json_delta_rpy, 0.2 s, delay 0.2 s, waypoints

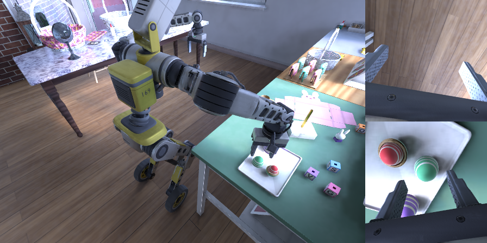R 100 -552 71, -1 0 -100, -54 84 0, 61. L 505 99 194, 0 0 -100, 0 100 0, 110. Base. Camera -409 -605 652, 53 50 -69, 66 -75 -4

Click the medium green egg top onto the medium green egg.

{"right": {"position": {"x": -0.6, "y": 0.1, "z": -4.7}, "rotation": {"roll": 0.3, "pitch": -0.2, "yaw": -0.6}}, "left": {"position": {"x": -0.3, "y": -0.9, "z": 0.3}}, "base": {"forward": -0.5, "left": 0.1, "turn_left": 0.0}}
